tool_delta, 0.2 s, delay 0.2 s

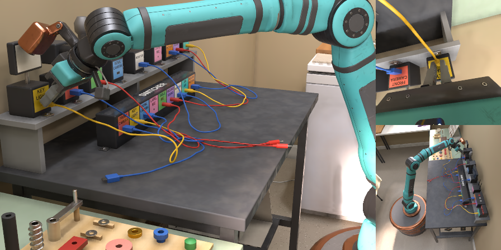R -309 300 1060, -67 70 26, -37 0 -93, 11. Camera 463, 0 32 95, 100 -1 0

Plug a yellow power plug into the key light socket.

R501500499500500500515
